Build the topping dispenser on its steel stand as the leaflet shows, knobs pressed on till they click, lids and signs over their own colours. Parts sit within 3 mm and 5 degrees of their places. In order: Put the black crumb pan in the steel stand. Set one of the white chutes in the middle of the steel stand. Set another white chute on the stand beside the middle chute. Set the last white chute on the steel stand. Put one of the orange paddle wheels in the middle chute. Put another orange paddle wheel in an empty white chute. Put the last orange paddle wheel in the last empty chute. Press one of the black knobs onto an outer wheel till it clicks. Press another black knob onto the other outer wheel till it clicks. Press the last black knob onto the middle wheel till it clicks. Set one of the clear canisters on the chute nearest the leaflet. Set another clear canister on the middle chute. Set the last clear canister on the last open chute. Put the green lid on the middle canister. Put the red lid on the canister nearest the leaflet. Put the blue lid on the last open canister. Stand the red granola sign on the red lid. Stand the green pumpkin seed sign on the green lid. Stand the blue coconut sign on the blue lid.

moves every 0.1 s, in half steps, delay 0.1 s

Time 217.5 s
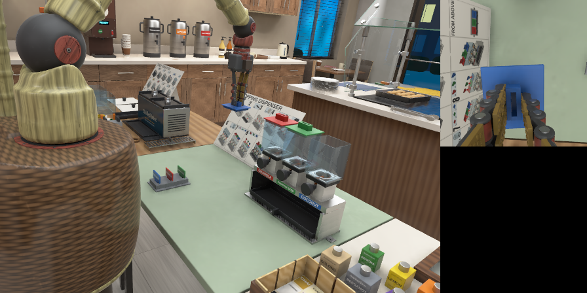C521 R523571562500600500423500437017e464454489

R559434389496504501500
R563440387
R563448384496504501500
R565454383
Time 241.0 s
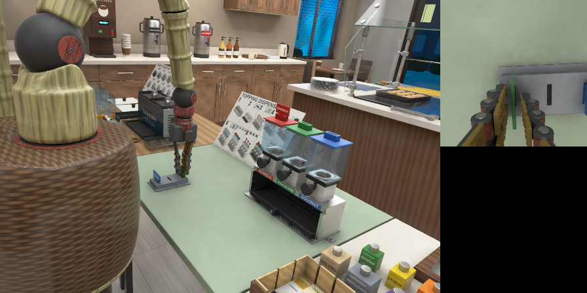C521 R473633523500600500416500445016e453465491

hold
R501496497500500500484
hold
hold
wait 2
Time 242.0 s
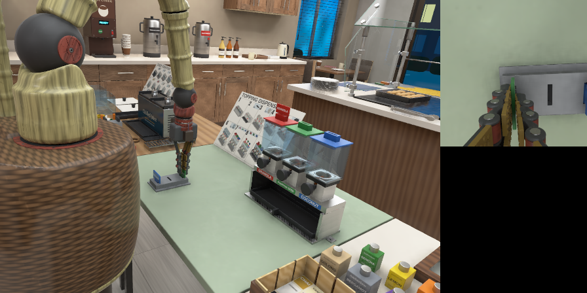C521 R473633523500600500416500445004e454465491

R498466497
R510442490
R532426476
R559418462501500502500
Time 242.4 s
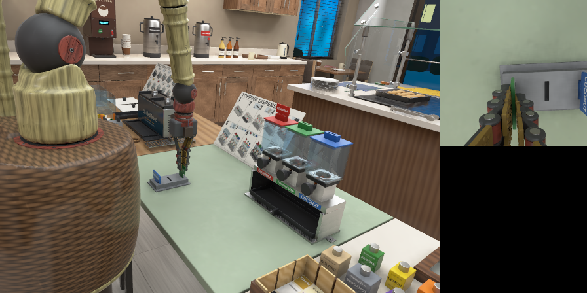C521 R472629523500600500416500445003e452460488

R580416450502500503500
R591414445
R594412443501500502500
R594412443
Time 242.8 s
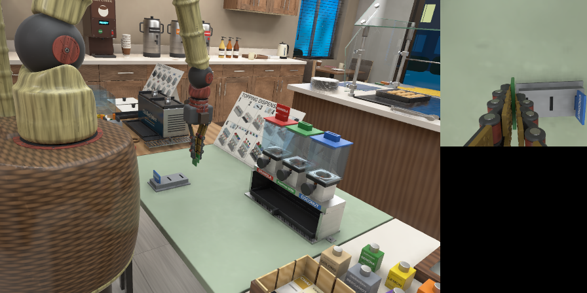C521 R488611514499600502416500445003e457448474

R593412441501500502500
R594412443
R594412443501500502500
R596412442
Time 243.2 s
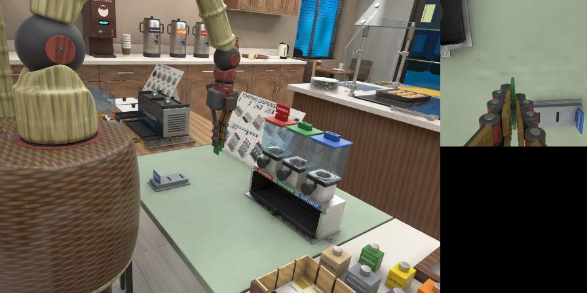C521 R504595504498600504416500446003e460438460

R596412442501500502500
R596412442
R594414443501500502500
R595414444
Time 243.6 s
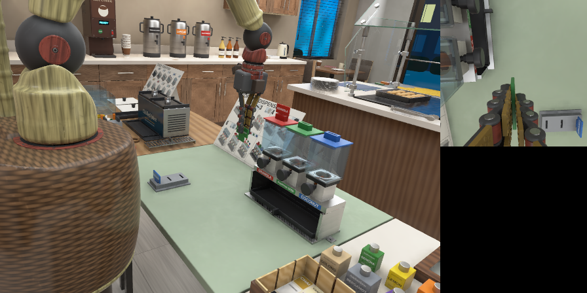C521 R526576491496600506416500446003e462433449

R597414448501500502500
R604418453
R610426463502500499500
R611442482502500499500
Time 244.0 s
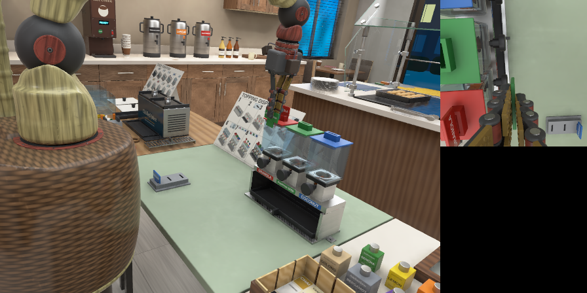C521 R546559480495600507416500446003e467431442

R603462502
R578486514
R546500517
R518506512
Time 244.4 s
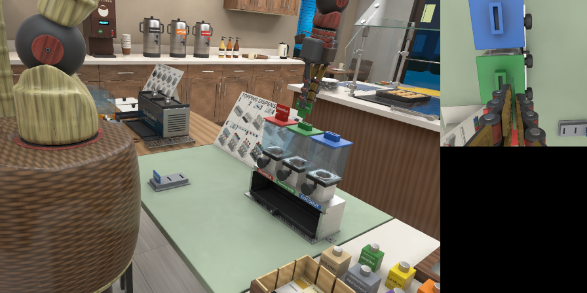C521 R567551479494600508416499446003e479437442

hold
hold
hold
hold
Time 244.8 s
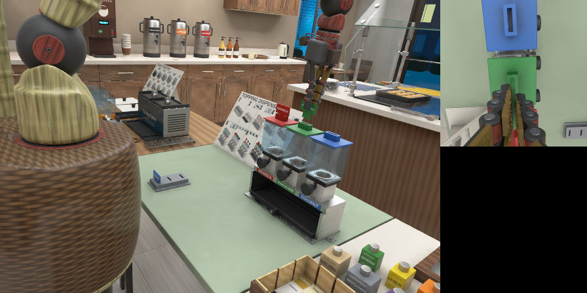C521 R569552480495600508416500446003e480439443

hold
hold
R493494505
hold
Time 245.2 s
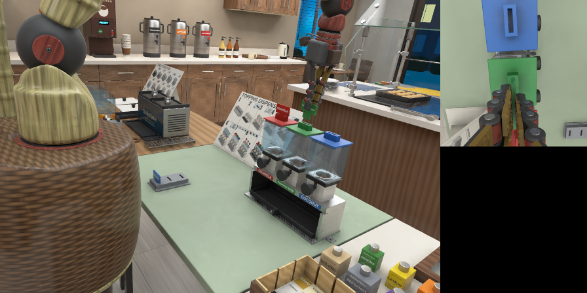C521 R569552480495600508416500446003e481439443

hold
hold
hold
R497500499
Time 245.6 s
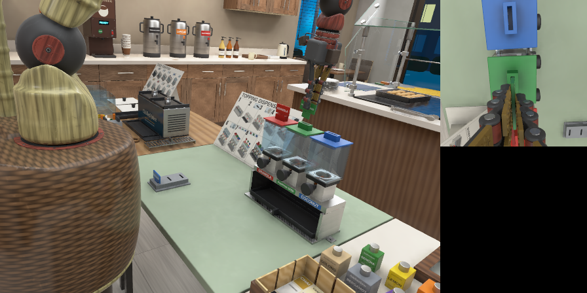C521 R569552481495600508416500446003e481439443

R497504499
R497506499
R497508499
R497508499
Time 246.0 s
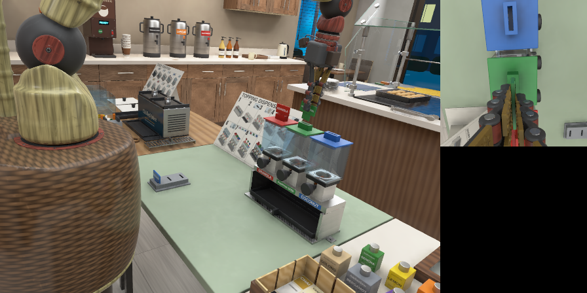C521 R569553481495600508416500446003e481440444

R499508498
R499504496
R501502494
R499502496
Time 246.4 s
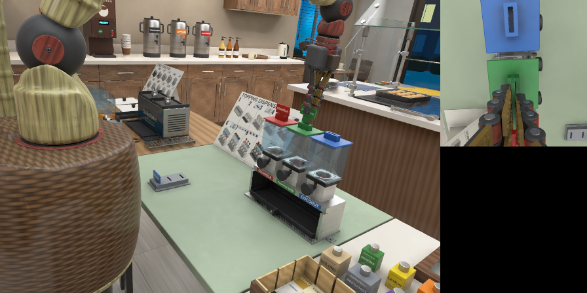C521 R570555480495600508416500446003e482441444

R498502497
R496502501496500498500
R495502503495500496500
R493502505492500496500
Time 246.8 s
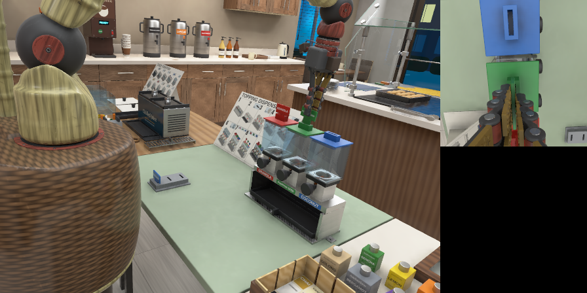C521 R570557480496600506416500446003e482441444

R492504503492500496500
R495506503494500495500
R495506503495500496500
R495506503495500496500
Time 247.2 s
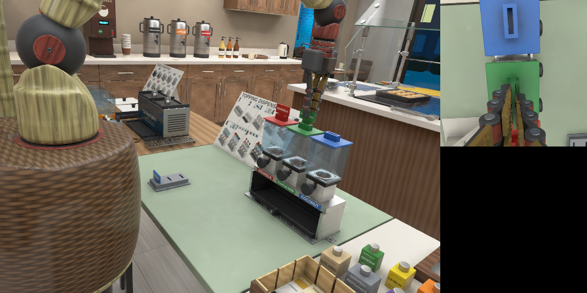C521 R569559481499600502416500446003e481441446

R496506501
R496506501
hold
R497498499
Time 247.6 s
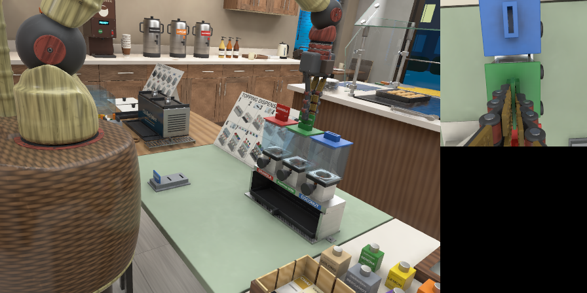C521 R569560481500600500416500446003e481441447

hold
hold
R497498499500500500510
hold
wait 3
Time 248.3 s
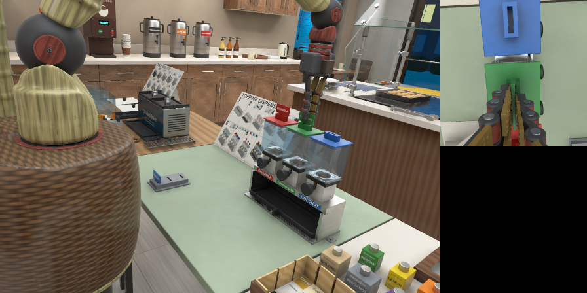C521 R569560481500600500416500446007e481442447

hold
hold
hold
hold
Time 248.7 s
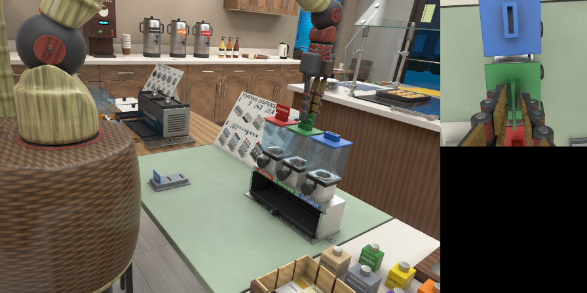C521 R569561481500600500416500446016e481442447

hold
hold
hold
R494494499
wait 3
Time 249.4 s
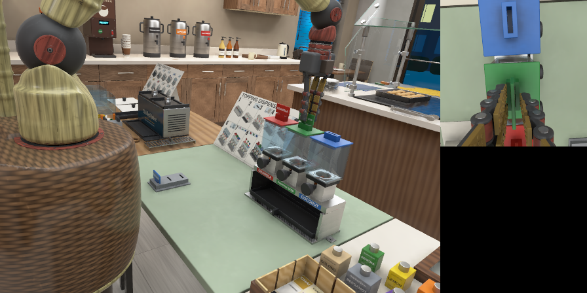C521 R569560481500600500416500446016e481441447

hold
R496470501
R488446501
R461448507
R427482514
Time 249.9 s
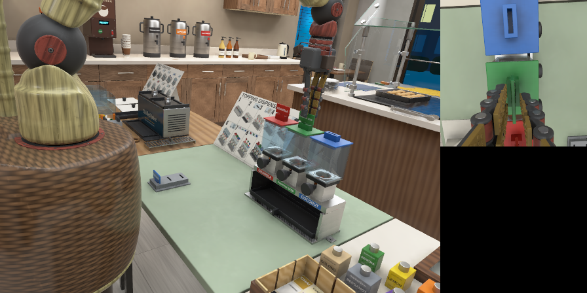C521 R569555481500600500416500446016e479439446

R399520523
R386544528
R378560528
R378562528
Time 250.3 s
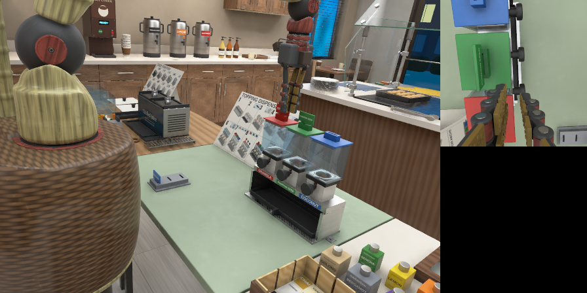C521 R551557485500600500416500446016e469433446

R380562527
R380560527
R379560525
R379562525
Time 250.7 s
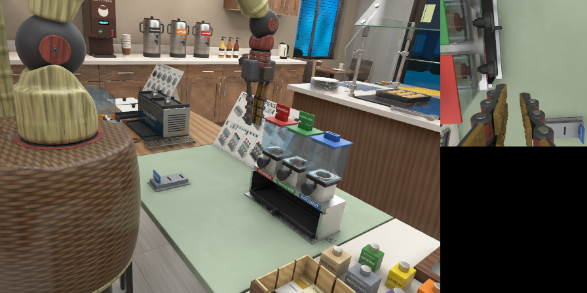C521 R527571491500600500416500446016e459431449

R382562525
R382560525
R382562525e478512542
R382560525e480516545
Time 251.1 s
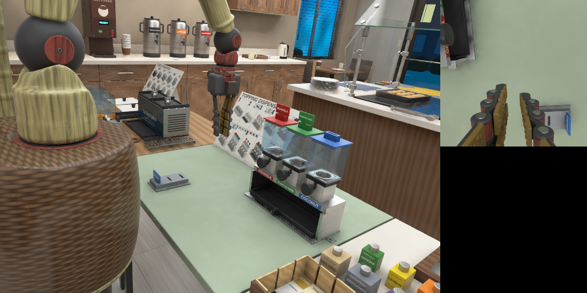C521 R502584497500600499416500446016e452432455

R383562524e478522549
R383562524e474528550
R382562525e471530556
R383562524
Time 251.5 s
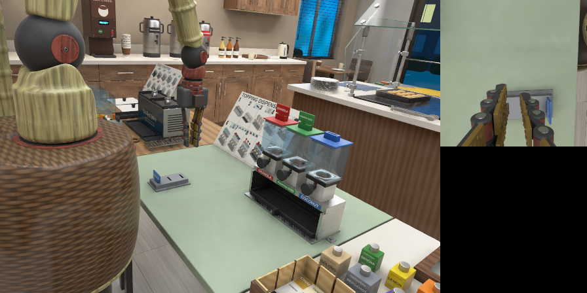C521 R481596502501600499416500446016e446435464

R392566523
R407570520
R437564514
R464554508
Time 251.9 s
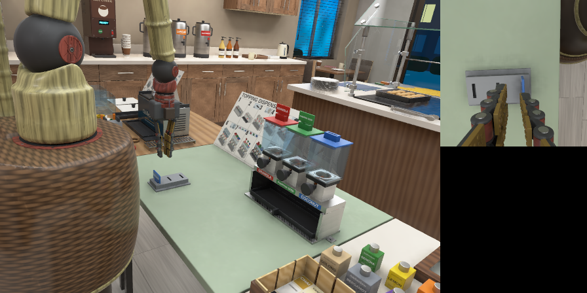C521 R456611508501600499416500445016e440443477

R487536502
R496520498
hold
hold
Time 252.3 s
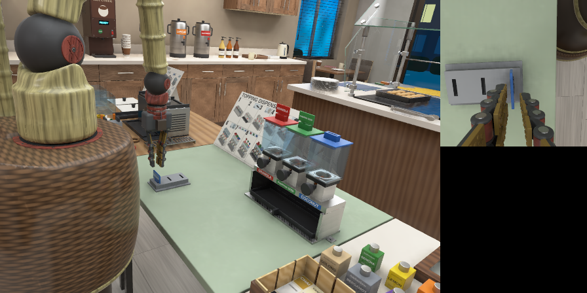C521 R451620510500600500416500446016e439450483

hold
hold
R502498499
R503498498
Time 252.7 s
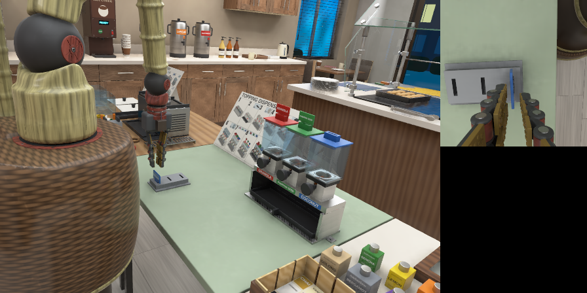C521 R451620510500600500416500446016e439450483

R504498495
hold
hold
hold
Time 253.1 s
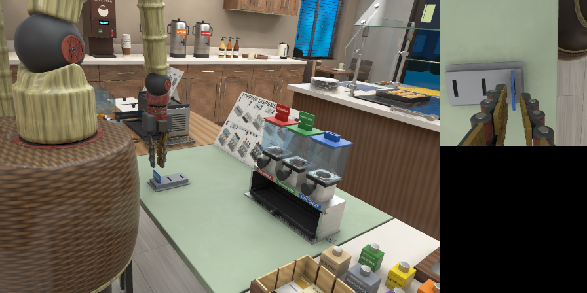C521 R452620509500600500416500446016e440450483

R499524498
R500550500
R501562497
R502550499
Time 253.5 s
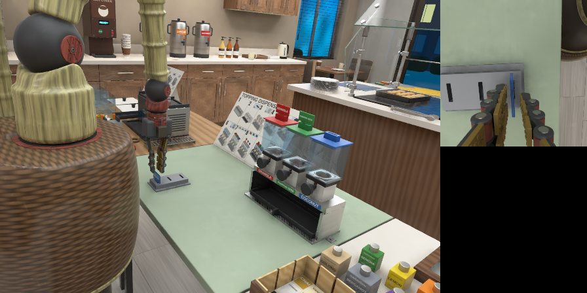C521 R451627509500600500416499446016e441454486

R501526497
R499506496
R499496498
hold
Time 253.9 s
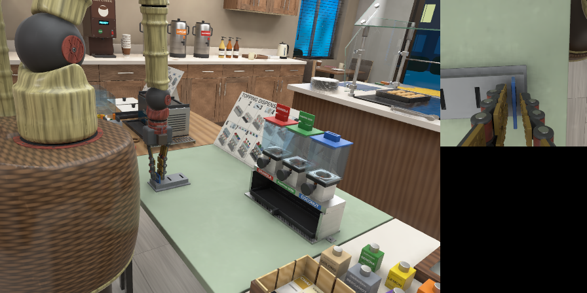C521 R452633509500600500416500446016e443460490

hold
hold
R501496497500500500484
R501496497
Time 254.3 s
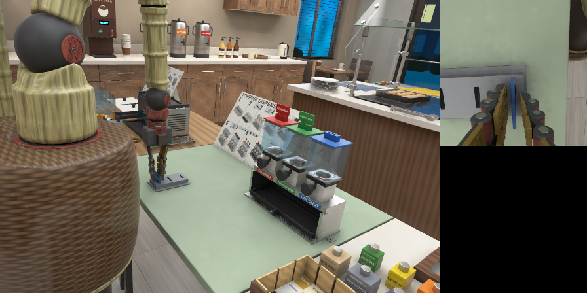C521 R451633510500600500416500446016e443460490

hold
hold
hold
hold
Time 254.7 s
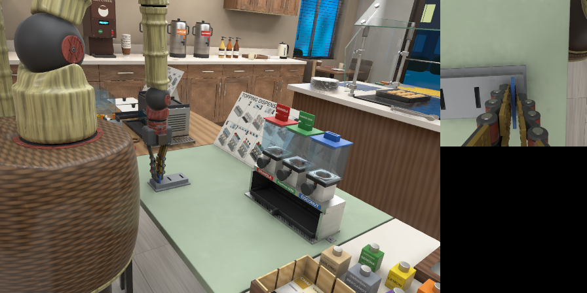C521 R452633510500600500416500446004e443460490

hold
hold
R501486497
R501466497
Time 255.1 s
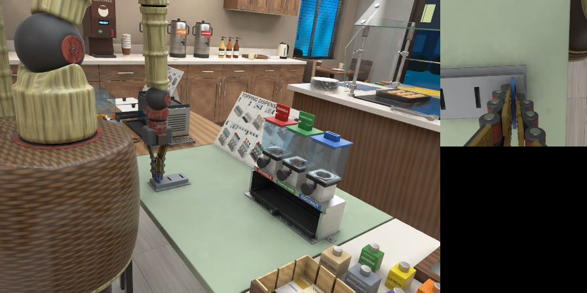C521 R452633510500600500416500446003e443460490

R513444491
R537432477499500498500
R568428465
R593428455497500499500
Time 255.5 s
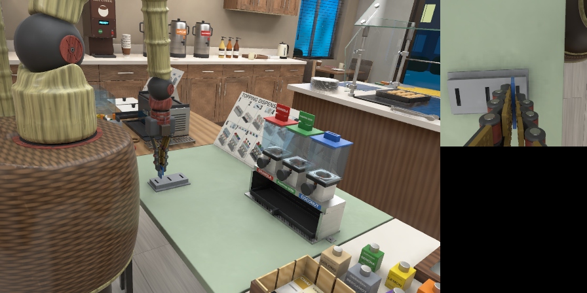C521 R455623508500600500416500445003e443452483

R605428448
R609428447496500498500
R608428445495500496500
R606428446
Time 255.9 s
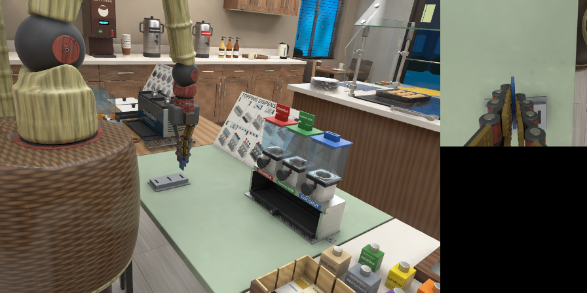C521 R477608497500600500416500446003e451442469

R607426448495498496500
R609428447
R611428446495500496500
R610428444
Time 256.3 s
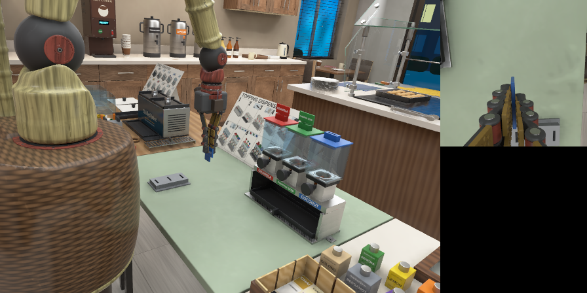C521 R499593486502600498416500445003e455434455

R609426447496500498500
R609428447496500498500
R609428447
R609428447495500496500
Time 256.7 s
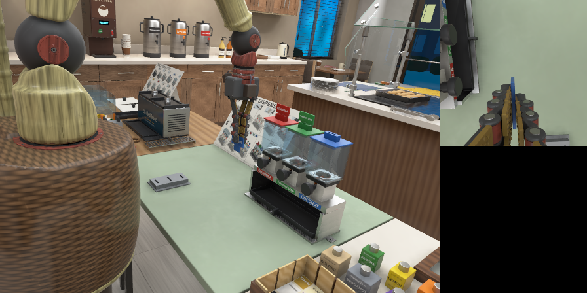C521 R521579475502600497416500445003e458430446

R610426449
R609428447
R610428449496500498500
R613430452
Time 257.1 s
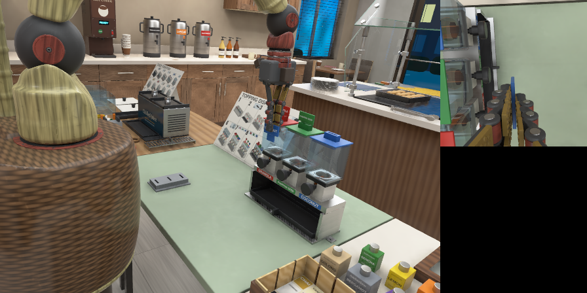C521 R544565465503600495416500445003e463429440

R615434460496500498500
R621442471498500497500
R617454487
R605472508498500497500
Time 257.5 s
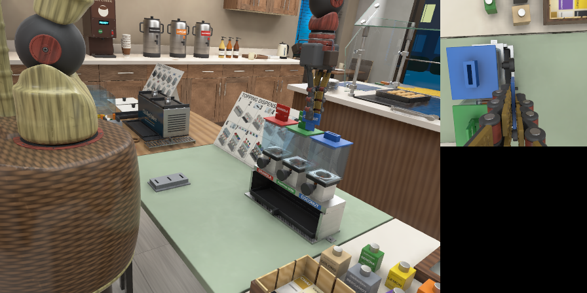C521 R568552457504600493416500445003e473432437

R577490517
R545502520
R518504512
R502500506
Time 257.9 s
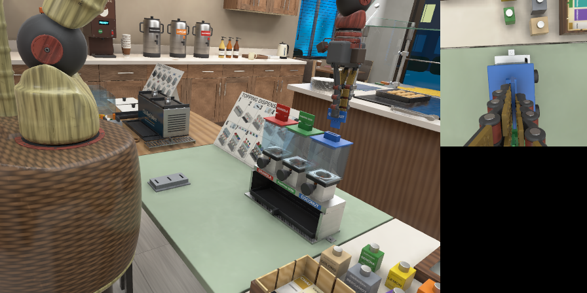C521 R583551460504600492416499445003e484440439

R496498501
hold
hold
hold
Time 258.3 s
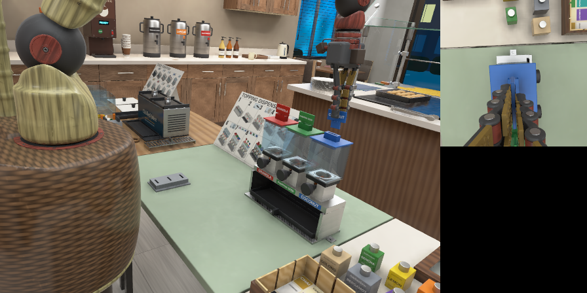C521 R583552460505600493416500445003e485440439

hold
R494496502
hold
R494494502
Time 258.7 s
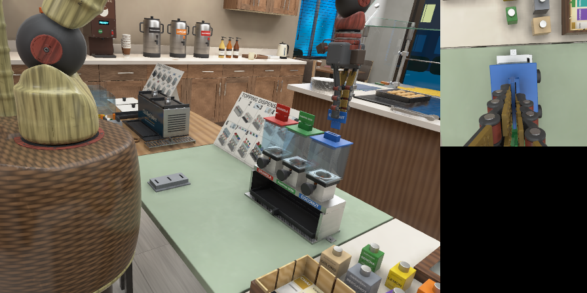C521 R583552460505600492416500445003e485440439

hold
hold
R497498499
R497502499500498500500
R499506498
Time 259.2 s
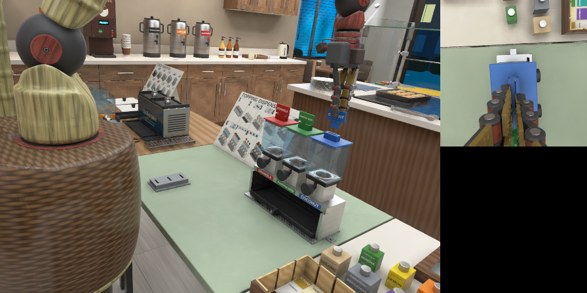C521 R583552460505600492416500445003e485440440

R499508498499498498500
R497508499
R494508502
R494506502
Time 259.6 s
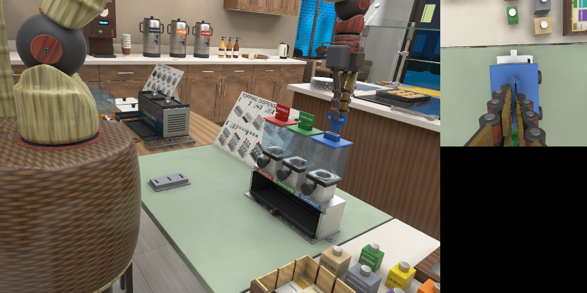C521 R583554460506600492417500444003e485441440

R493504505
R493502505
R493502505
R496502501501500502500
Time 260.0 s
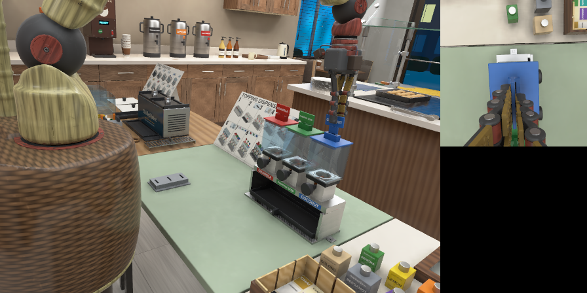C521 R582556461506600492417500444003e485442440

R497502499504500502500
R499502496505500504500
R499502496508500504500
R499504496508500504500
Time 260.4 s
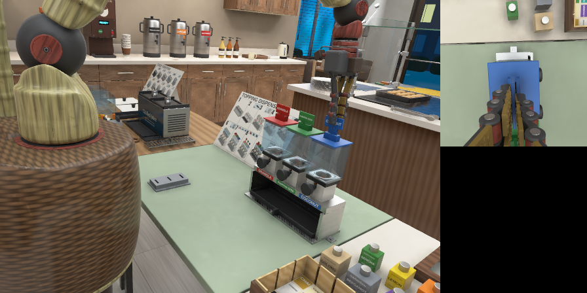C521 R582557461505600494417500444003e486442440

R499504498507500503500
R497506499505500504500
R497506499
R496506498
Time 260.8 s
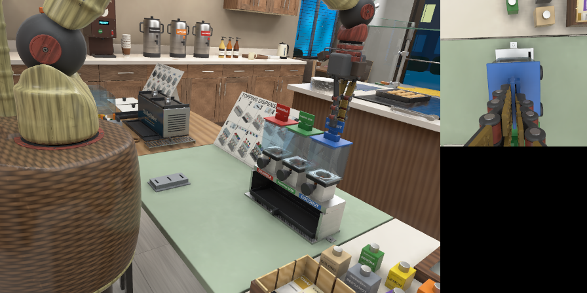C521 R583559460501600499417500444003e488444438

R496504498
hold
R497498499
hold
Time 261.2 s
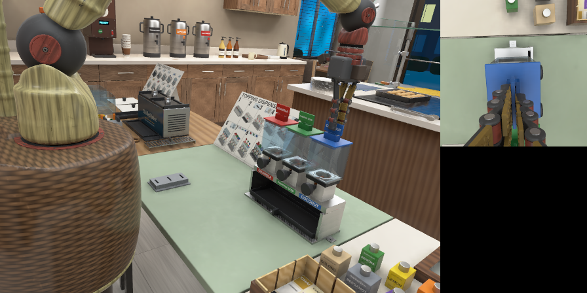C521 R583560460501600499417500444003e489445438

hold
R497498499500500500510
hold
hold
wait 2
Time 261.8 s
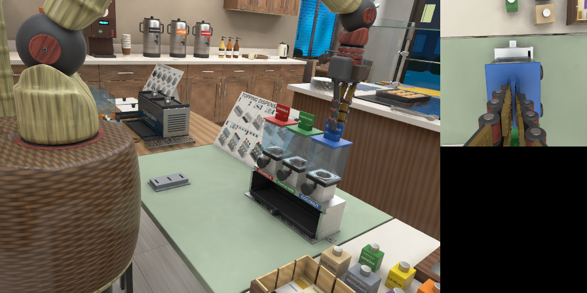C521 R583560460500600499417500444007e489445438

hold
R496494501
hold
hold
